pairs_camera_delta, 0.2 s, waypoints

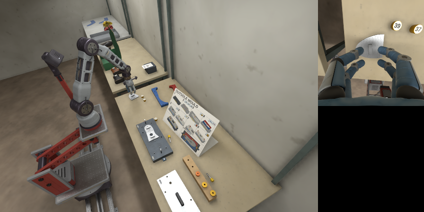R -264 -139 1578, 11 72 68, 56 52 -64, 32, tips 18 -24 147, 18 24 146, -18 24 147, -18 -24 147. Base. Camera 1035, -11 -71 -69

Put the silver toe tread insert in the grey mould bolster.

position x=+2 y=+10 z=+11 rotation rx=+0.4 ry=+0.0 rz=+0.0 grip=+1 thumb thumb_x=+0 thumb_y=+0 thumb_z=+0 index index_x=+0 index_y=+0 index_z=+0 middle middle_x=+0 middle_y=+1 middle_z=+0 ring ring_x=+0 ring_y=-1 ring_z=+0 | base forward=+0 left=-1 turn_left=+0.0
